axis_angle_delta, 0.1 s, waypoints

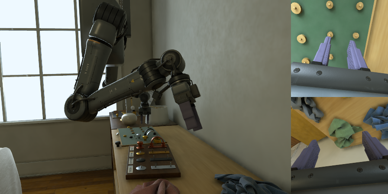R 284 -480 299, 21 -39 -90, 42 86 -27, 94. L 234 669 77, -2 18 -98, 100 -6 -4, 38. Base. Camera 87 -1114 448, 9 99 -9, 100 -9 -3

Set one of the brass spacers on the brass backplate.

right position: 0.0 0.1 -0.1; rotation: 0.88 -0.47 0.12 0.3
left position: -11.0 11.1 -1.0; rotation: 0.18 -0.16 0.97 10.3
base: 0.0 0.0 0.0
